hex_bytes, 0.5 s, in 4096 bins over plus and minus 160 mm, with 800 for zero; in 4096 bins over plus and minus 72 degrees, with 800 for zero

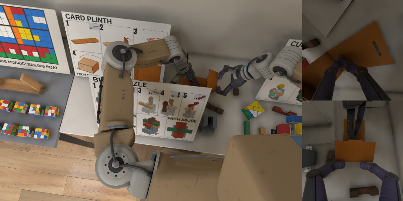R 302 812 333, -40 91 10, 23 0 97, 32, tips 0 -25 129, 0 24 130. L 204 876 369, 44 90 -4, -65 34 68, 0, tips 0 -24 138, 0 -31 157. Base. Camera 1691, 1 95 30, 100 -1 0

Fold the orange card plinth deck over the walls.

56A80387F7FC879800B6D8008008008007FF80C7DC7CE803800800800FFF8007EC7D5800812807800800800
